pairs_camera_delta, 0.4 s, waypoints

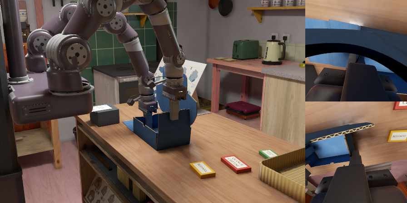R 81 57 1223, 2 96 27, 44 23 -87, 0. L -20 113 1469, 3 96 27, 43 23 -87, 6. Base. Camera 516, -1 -96 -26

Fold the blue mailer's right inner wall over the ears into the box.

R: position x=-7 y=+8 z=+17 grip=+50 | L: position x=+0 y=+7 z=+2 rotation rx=-0.6 ry=-0.2 rz=+0.9 grip=-6 | base forward=+0 left=+0 turn_left=+0.0
